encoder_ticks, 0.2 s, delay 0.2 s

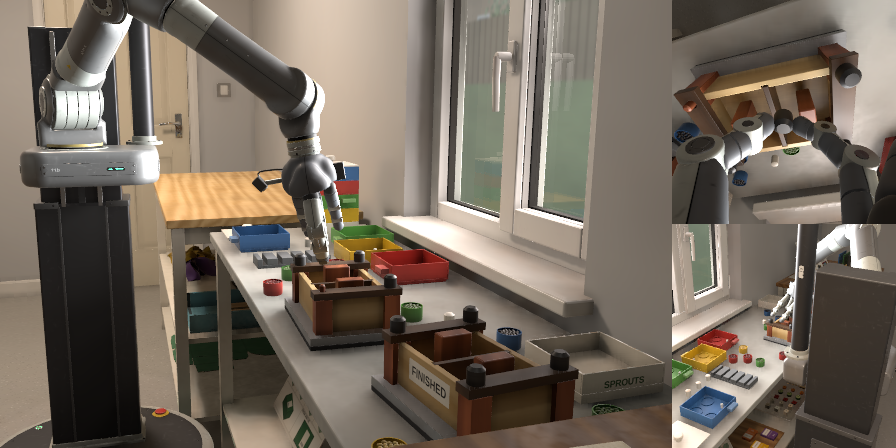R joints -18 53 35 82 -44 54 -118, 560 460 904, 4 17 -99, -95 30 2, 17, tips 0 -22 176, 30 123 159, 0 18 177, -30 126 155. Torso joints 780. Base. Camera 1737 149 1176, -95 27 -18, 28 96 0
1842,2652,2442,2979,1550,2661,702,17,0,-22,176,30,123,159,0,18,177,-30,126,155,780,0,0,2048

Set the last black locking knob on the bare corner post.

1867,2735,2433,2791,1536,2773,544,2,0,-15,174,30,126,155,0,7,173,-30,126,155,780,0,0,2048
